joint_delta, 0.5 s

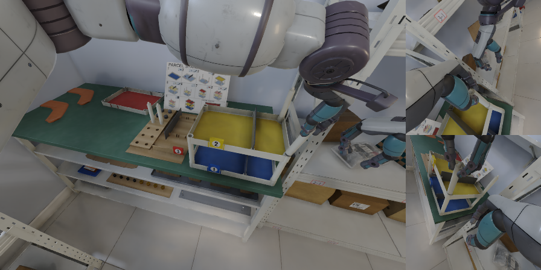R joints -23 75 58 127 87 -66 1, 513 -469 230, 1 0 -100, 91 41 1, 34, tips 22 30 154, 29 85 155, 6 85 154. L joints 136 7 -95 110 74 -58 49, 542 -305 314, 13 4 -99, -48 88 -3, 10, tips 21 -43 153, 34 -74 155, 8 -73 154. Torso joints 450. Base. Head -1 42. Camera 213 -3 593, 74 -1 -67, -2 -100 0

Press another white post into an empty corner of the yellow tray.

R500501500500500500501499t500500500i500500500m500500500 L485515505490521514477490t503469487i497518493m500515493 B500500500 E501500
